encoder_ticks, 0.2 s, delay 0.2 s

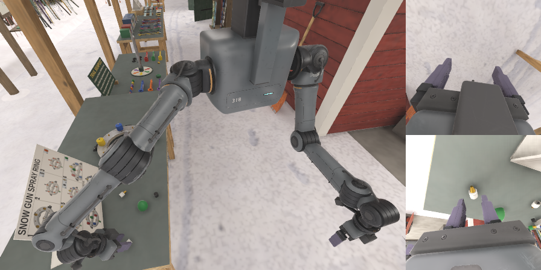R joints 83 36 136 56 72 34 53, 314 -597 50, -25 35 -90, -81 -58 0, 36. L joints 20 -1 -6 82 4 -102 1, 542 206 48, 0 0 -100, 0 -100 0, 94. Torso joints 530. Base. Camera 641 -354 832, -70 18 -69, 28 96 -3
2996,2459,3596,2681,2867,2438,2657,36,2272,2036,1983,2979,2099,892,2064,94,530,0,0,2048

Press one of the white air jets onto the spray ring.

2941,2482,3656,2618,2847,2448,2673,36,2272,2035,1983,2979,2099,892,2064,94,530,0,0,2048
